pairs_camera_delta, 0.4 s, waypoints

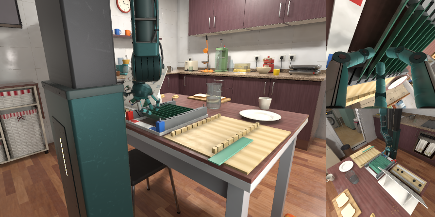R -54 3 904, 39 73 57, 62 -66 42, 26, tips 0 -22 152, 18 11 152, -19 11 152. Base. Camera 322, -2 -96 -26

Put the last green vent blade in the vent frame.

position x=+37 y=-16 z=-49 rotation rx=-1.7 ry=+18.4 rz=+12.2 grip=+35 thumb thumb_x=+0 thumb_y=-20 thumb_z=+0 index index_x=+18 index_y=+10 index_z=+1 middle middle_x=-17 middle_y=+10 middle_z=+0 | base forward=+0 left=+0 turn_left=+0.0
